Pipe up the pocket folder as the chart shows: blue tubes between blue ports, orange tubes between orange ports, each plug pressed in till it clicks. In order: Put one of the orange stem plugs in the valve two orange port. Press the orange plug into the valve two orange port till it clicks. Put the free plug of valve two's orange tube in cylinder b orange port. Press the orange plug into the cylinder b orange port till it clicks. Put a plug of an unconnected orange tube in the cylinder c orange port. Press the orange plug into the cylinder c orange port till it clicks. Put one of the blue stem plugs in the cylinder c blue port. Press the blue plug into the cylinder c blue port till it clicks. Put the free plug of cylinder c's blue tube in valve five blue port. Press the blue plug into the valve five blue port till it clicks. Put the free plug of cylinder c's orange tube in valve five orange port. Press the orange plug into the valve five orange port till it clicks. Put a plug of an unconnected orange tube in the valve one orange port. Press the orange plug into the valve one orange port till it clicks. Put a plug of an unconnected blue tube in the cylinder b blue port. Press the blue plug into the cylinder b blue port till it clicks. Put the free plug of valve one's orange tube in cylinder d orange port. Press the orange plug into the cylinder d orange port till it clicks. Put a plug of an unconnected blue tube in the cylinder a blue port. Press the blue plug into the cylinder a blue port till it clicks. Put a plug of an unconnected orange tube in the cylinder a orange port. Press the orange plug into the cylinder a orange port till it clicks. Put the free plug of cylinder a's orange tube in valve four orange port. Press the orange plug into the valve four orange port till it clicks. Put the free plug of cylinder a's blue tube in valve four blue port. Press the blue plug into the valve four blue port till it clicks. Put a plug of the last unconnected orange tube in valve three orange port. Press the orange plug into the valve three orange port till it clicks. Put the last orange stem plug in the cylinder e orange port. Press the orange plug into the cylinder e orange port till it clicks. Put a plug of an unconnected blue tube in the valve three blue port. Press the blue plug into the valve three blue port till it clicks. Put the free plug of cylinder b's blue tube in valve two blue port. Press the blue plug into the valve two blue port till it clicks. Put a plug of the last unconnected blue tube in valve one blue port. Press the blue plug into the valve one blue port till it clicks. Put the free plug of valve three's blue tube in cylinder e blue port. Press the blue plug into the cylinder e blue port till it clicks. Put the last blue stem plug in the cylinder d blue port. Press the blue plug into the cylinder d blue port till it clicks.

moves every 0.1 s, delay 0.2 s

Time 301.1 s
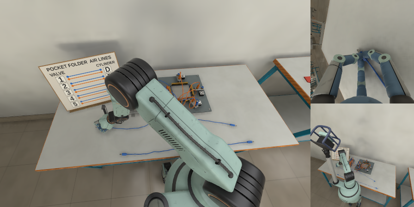C560 R412685316429571498571571502002t500494642i510502644m490502644e486560299 E495560

R506476500500500498500
R515465500500500491500
R523461501500499485500
R525468502501499484500
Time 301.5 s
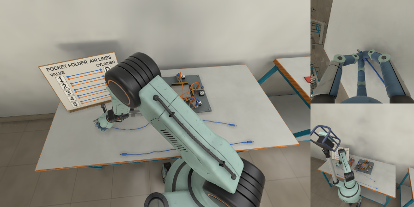C560 R415678316432573498573568502002t500494642i510502644m490502644e488555298 E495560

R523478503501500485500
R520484503500500486500
R519487503500500486500
R519488503501500486500
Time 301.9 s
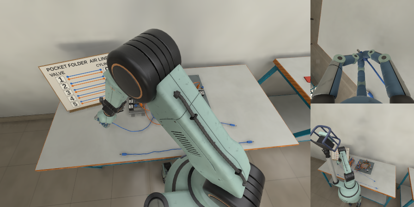C560 R425666317449586498586551502002t500494642i510502644m490502644e496539292 E495560

R521487503501500485500
R526486503501499481500
R531485504501499477500m517496491
R536482507501500472500
